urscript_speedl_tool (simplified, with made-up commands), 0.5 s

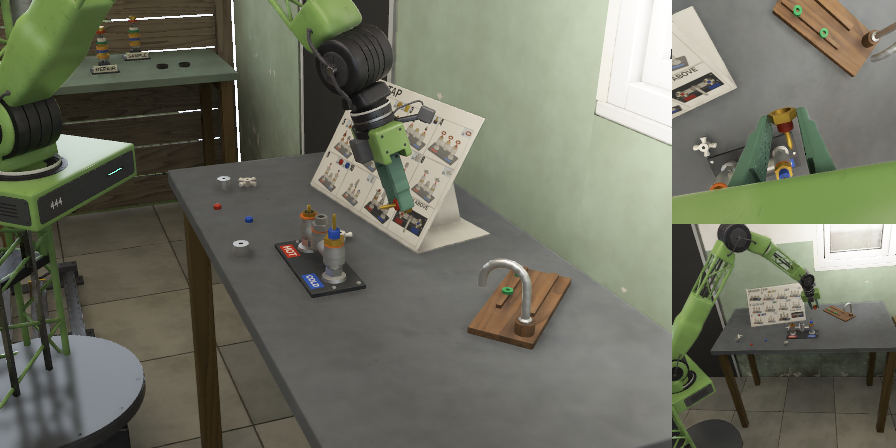R 106 490 1189, 32 94 -9, 32 -19 -93, 32. Base. Camera 616, 0 40 92, 100 0 0

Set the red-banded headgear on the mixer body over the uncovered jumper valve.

speedl(in_tool([-0.044, -0.050, -0.016, -0.22, -0.44, -0.49]), a=5)
rq_move(203)
set_base([0.000, 0.000, 0.000])
